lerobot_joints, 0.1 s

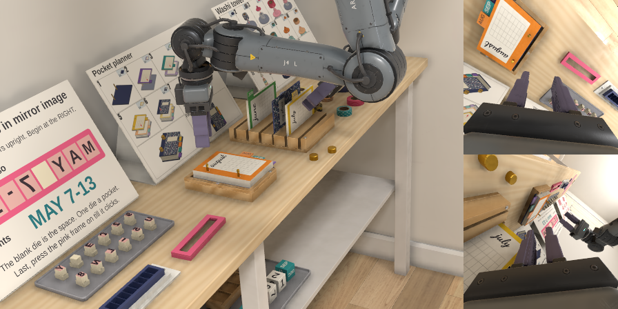R joints 12 52 -94 105 19 13 64, 207 -41 124, 33 89 -32, -60 46 65, 20. L joints -20 1 4 122 10 -102 13, 309 282 160, 0 0 -100, -43 90 0, 42. Torso joints 691. Base. Camera -454 1442 770, 47 -77 -43, -87 -48 -9
{"right_j1.pos": 11.9, "right_j2.pos": 52.0, "right_j3.pos": -93.7, "right_j4.pos": 105.3, "right_j5.pos": 18.7, "right_j6.pos": 13.3, "right_j7.pos": 64.4, "right_grip.pos": 21, "left_j1.pos": -20.4, "left_j2.pos": 0.5, "left_j3.pos": 3.6, "left_j4.pos": 122.2, "left_j5.pos": 9.5, "left_j6.pos": -101.9, "left_j7.pos": 13.0, "left_grip.pos": 45, "t1.pos": 691.0, "forward.pos": 0.0, "left.pos": 0.0, "turn_left.pos": 0.0}

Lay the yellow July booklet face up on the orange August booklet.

{"right_j1.pos": 18.2, "right_j2.pos": 60.5, "right_j3.pos": -95.4, "right_j4.pos": 111.4, "right_j5.pos": 10.6, "right_j6.pos": 11.8, "right_j7.pos": 56.3, "right_grip.pos": 21, "left_j1.pos": -20.4, "left_j2.pos": 0.6, "left_j3.pos": 3.5, "left_j4.pos": 122.2, "left_j5.pos": 9.5, "left_j6.pos": -101.9, "left_j7.pos": 13.1, "left_grip.pos": 45, "t1.pos": 691.0, "forward.pos": -0.1, "left.pos": 0.2, "turn_left.pos": 0.0}
